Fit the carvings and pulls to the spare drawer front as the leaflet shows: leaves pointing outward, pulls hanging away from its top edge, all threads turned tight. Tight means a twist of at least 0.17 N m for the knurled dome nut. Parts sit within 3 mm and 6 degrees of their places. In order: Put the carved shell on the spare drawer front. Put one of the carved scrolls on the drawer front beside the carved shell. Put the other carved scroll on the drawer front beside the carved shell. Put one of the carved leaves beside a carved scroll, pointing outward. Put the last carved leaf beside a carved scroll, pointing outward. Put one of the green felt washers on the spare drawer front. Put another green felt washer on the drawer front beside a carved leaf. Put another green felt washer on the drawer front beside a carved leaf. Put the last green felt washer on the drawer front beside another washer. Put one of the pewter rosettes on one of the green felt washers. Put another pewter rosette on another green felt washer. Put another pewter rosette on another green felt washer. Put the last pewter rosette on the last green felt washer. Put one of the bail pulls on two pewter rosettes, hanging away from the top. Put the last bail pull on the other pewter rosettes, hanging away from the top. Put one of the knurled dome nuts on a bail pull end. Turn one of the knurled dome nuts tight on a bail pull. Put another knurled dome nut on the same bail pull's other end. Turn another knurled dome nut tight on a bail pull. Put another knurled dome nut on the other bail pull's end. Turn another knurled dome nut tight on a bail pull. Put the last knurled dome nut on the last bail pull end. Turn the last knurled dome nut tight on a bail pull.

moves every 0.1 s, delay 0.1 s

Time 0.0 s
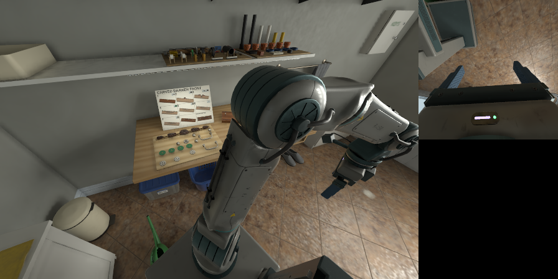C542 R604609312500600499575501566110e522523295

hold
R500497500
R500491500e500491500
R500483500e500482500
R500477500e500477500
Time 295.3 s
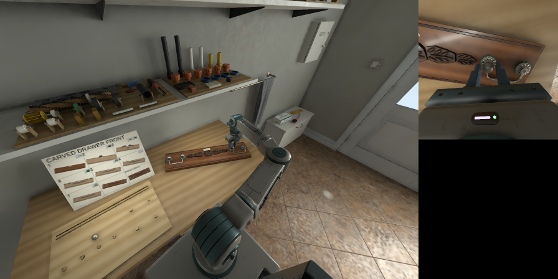C542 R543679429500600500578500562032e572615347

R499500500501444500500e501502499
R500499500500445500500
R500500500500445500500e500502500
R500500500500444501500
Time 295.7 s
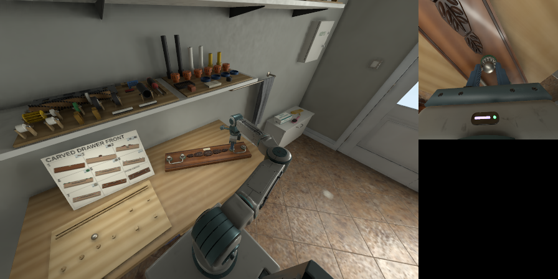C542 R542678429500600500518500598032e572614347

R500501500500444501500e500502500
R500500500501444500500e501504500
R500500500501445500500
R500499500500445500500e500500500
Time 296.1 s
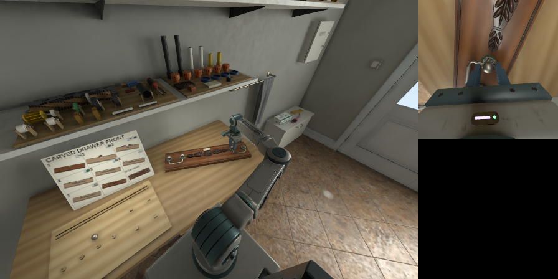C542 R542679429500600500432500573032e572616347

R500499500500444500500
R500500500500444500500e501502499
R500500500501450501500
R500500500500470501500
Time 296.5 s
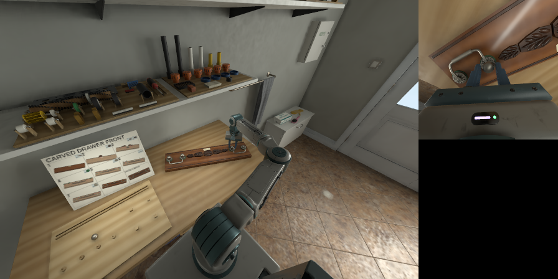C542 R543678429500600500400500510032e572616347

R500499500500489500500
hold
hold
R500500500500501500479
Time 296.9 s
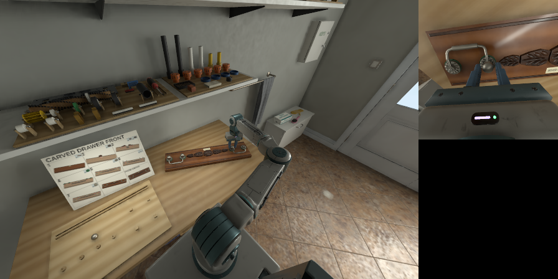C542 R542678429500600500402500482032e572615347

hold
hold
hold
hold
R500500500500514500500e501502499
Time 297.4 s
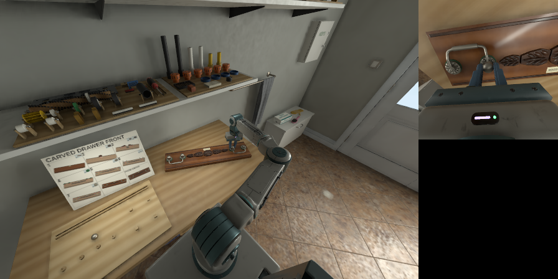C542 R542678429500600500401500483024e572615347

R500500500500536500500
R500500500500551500500e501501500
R500500500500555500500
R500500500499555500500e500501500
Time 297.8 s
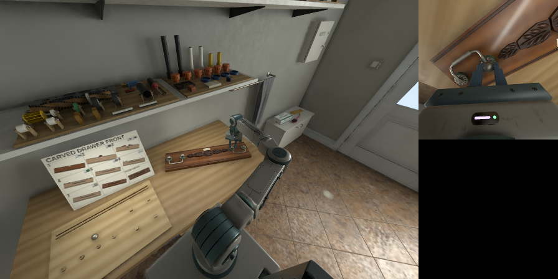C542 R542678429500600500407500537024e572616347

R500500500499556500500
R500500500499556499500e499501501
R500500500499556499500
R500500500499556499500e500501499
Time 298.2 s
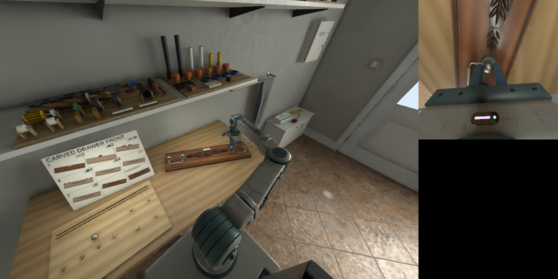C542 R542678429500600500474500597024e572615347

R500500500499555500500
R500500500499555500500e500498499
R500500500499556500500e500498499
R500500499499556500500e500499500
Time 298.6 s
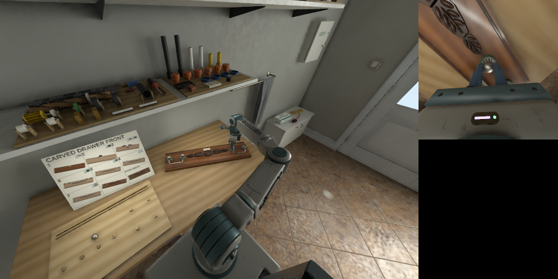C542 R543678429500600500553500585024e572615347

R500500499499556500500e499501502
R500500499499556500500
R500500499499555500500e499501502
R500500500499555500500
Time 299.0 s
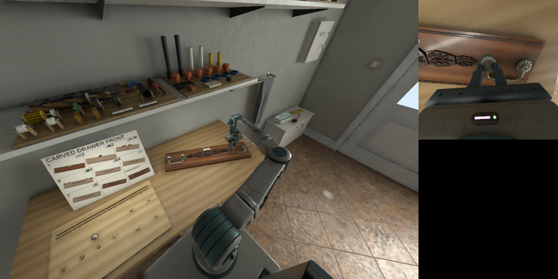C542 R543679429500600500598500519024e572615347

R500500500499556500500e500501499
R500500500500556500500
R500500500500556500500e500500501
R500500500500556500500
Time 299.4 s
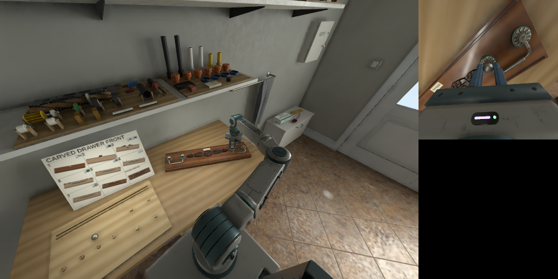C542 R543679429500600500581500441024e572615347

R500500499500555500500e500498501
R500500499499555500500e500499500
R500500499499556500500e499501502
R500499500499556500500
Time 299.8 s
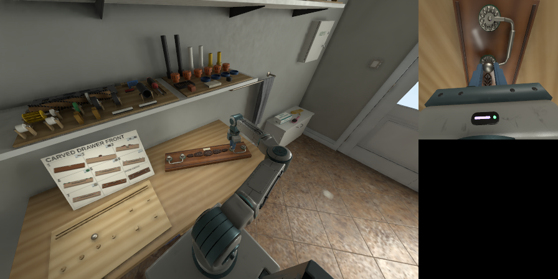C542 R542678429500600500522500402024e572614347

R500499500499556500500e499498501
R500499500499556500500e499499501
R500499500499555500500e499499501
R500499500499541500500
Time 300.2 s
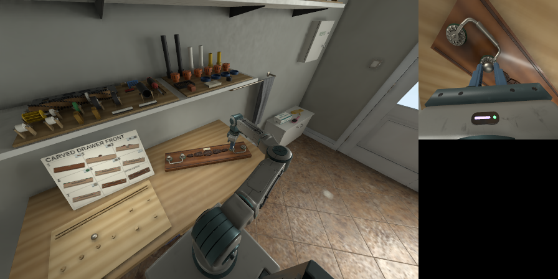C542 R543678429500600500435500424024e572612347

R500499500500519500500
R500499500500505500500
hold
hold
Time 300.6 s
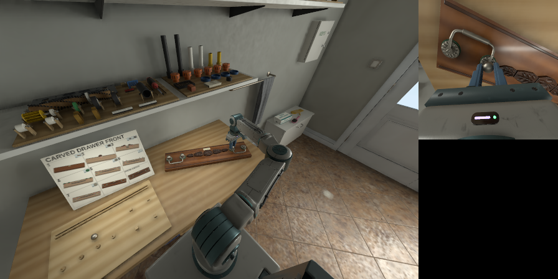C542 R543678429500600500423500436024e572612347

hold
hold
R500499500500500500510
R500499500500500500508
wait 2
R499501499500491500500e500504501
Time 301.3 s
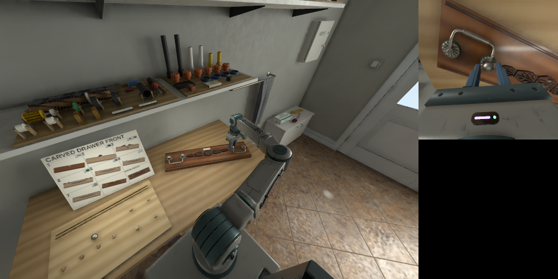C542 R543678429500600500423500436034e572612347

R500500499500470500500
R500500500500453500500e500503500
R500500500500446500500
R499501500500444500500e500504500
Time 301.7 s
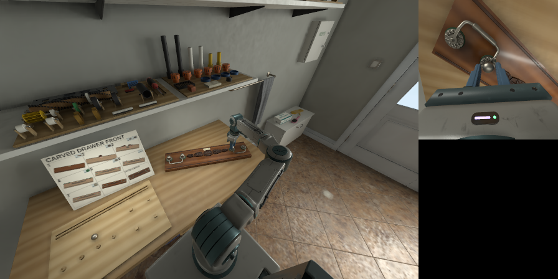C542 R542678429500600500462500408032e572613347

R500499500500444500500
R500500500500444501500e500503500
R500500500500444501500
R500500500501445500500e501501499
